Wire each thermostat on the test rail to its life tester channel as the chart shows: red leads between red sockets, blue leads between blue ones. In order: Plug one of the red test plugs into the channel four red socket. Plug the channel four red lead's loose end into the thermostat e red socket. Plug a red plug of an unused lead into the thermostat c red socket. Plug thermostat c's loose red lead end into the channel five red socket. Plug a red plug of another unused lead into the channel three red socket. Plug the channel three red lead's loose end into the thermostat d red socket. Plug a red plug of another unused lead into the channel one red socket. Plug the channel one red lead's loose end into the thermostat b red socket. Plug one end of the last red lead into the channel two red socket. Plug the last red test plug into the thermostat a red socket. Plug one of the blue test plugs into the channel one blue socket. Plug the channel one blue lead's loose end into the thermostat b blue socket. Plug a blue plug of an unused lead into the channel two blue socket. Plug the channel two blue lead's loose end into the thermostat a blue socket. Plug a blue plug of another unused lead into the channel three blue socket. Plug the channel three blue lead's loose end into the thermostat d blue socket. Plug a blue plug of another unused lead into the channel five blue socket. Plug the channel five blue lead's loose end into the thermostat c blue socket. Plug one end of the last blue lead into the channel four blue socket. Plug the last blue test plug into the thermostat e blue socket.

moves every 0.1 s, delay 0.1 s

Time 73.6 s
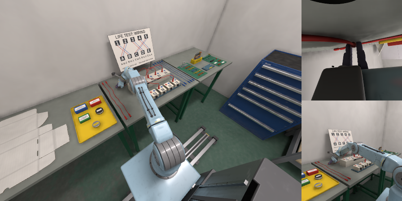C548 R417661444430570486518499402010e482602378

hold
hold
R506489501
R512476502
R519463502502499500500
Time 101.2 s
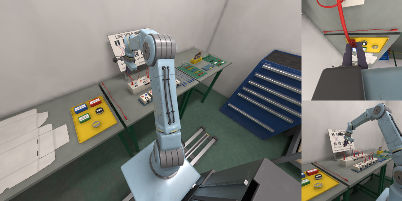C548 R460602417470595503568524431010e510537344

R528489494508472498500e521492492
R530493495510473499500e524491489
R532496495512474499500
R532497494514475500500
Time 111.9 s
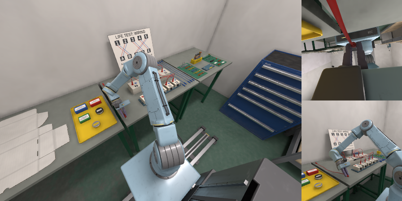C548 R456646350540573444582499557010e497557362

R519446496507509505500e538452464
R530452502510511506500e543452457
R540460508512512506500
R548469514514514506500
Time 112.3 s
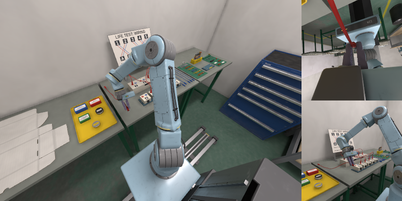C548 R469625351524584451590499543010e515536343

R551477517515514506500
R554480519517514506500
R554481520519513505500
R554481522520511504500
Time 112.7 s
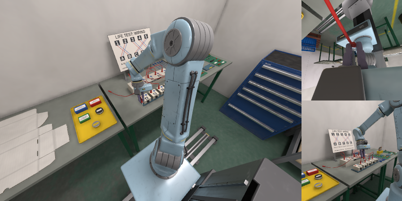C548 R492615359507595471597499523010e525523316

R550480527520508504500
R539478538521505504500
R525478550522503503500
R503481557522499503500
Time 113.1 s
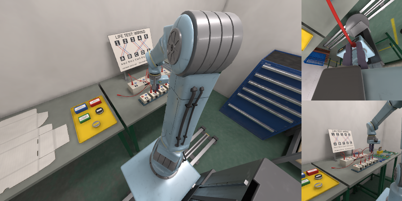C548 R510606375500600502599500514010e524519302

R484485559522495503500
R473487560522492504500e511506524
R469488561521490505500
R468489559520488506500
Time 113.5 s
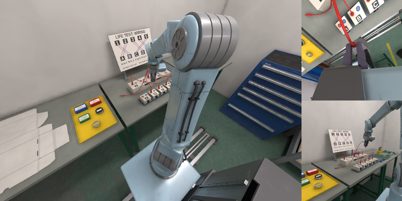C548 R501599401493594533597499524010e528522312

R466489558519485507500
R466490558517485508500
R467493557515486508500
R467503556514486507500
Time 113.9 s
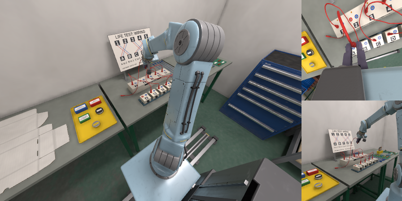C548 R486595430472580553588500547010e533529329

R469516552512487507500
R475535538509490506500
R483550523507492505500
R490555510
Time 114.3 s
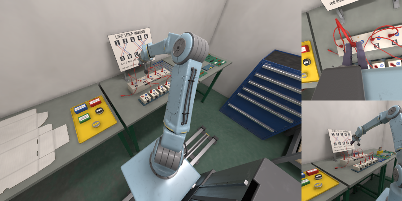C548 R478608444459571558581499558010e536541349

R496554502
R496547498500499501500
R498538499
R499527500
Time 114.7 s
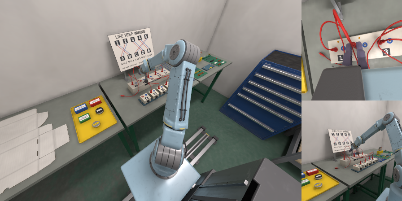C548 R477628445457569558580500559010e535548356

R499518499
R500509499
hold
hold
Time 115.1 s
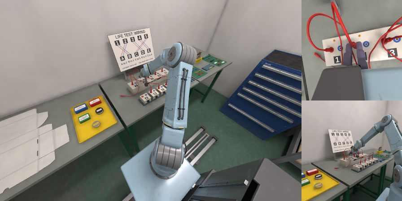C548 R477633444457570558580500559010e534550358

hold
hold
R500506501500501500500
R500511501
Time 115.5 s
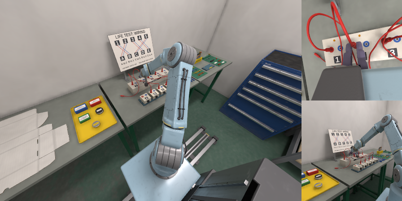C548 R477633445458570558581500559010e533550359

R499512500
R500509500
R500507500
R500507500
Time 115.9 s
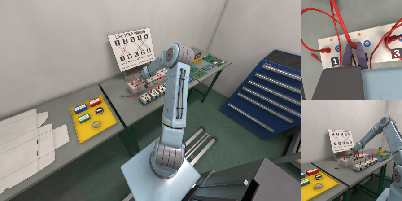C548 R477638445458570558581500559010e532552360

R500507500
R500507500
hold
hold
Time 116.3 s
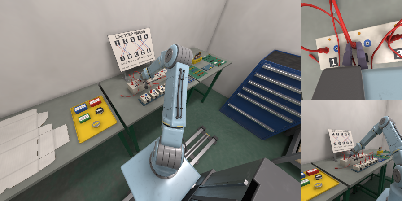C548 R477640445458569558581500559010e531553361

R500502500
hold
hold
R500505500
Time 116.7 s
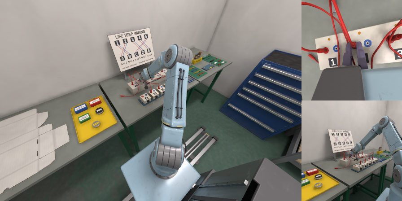C548 R477640445458569559581500559010e531553361

R500508500
R500510500
R500512500
hold
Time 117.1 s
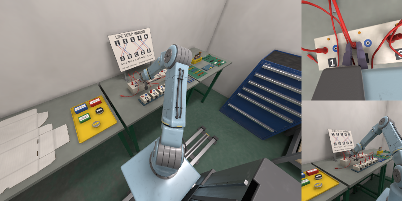C548 R477642445458569559581499559010e531554362

R500506500
R500502500
R500499500
hold
